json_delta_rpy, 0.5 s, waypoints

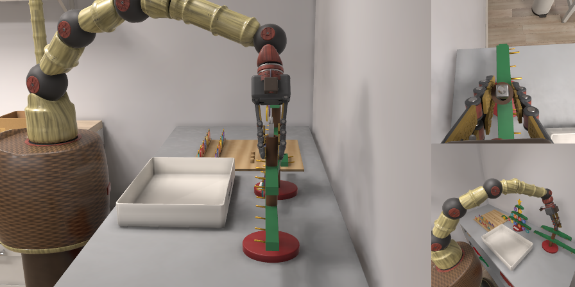R 673 -535 1096, -7 -49 -87, -99 17 -2, 27. Base. Camera 472 -1615 1410, 6 96 -26, 100 -7 -3

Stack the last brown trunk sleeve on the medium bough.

{"arm": {"position": {"x": 0.9, "y": 0.3, "z": -2.6}, "rotation": {"roll": 0.1, "pitch": 0.1, "yaw": 0.0}, "grip": 0.30}, "base": {"forward": 0.2, "left": 0.1, "turn_left": 0.0}}
